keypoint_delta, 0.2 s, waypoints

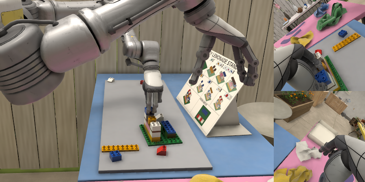R 191 186 616, 0 100 0, 100 0 8, 104, tips 9 -10 133, 25 112 135, 7 113 135, -11 113 131. L 59 433 1014, 0 100 -1, -19 1 98, 25, tips 15 -30 134, 26 -71 135, 7 -71 135, -11 -46 60. Base. Camera 538, 1 34 94, 100 -2 0

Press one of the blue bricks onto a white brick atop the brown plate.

R501501500499499500499499500 L500510500501499485495499514t502466486i498517494m499516493r500501501 B500500500
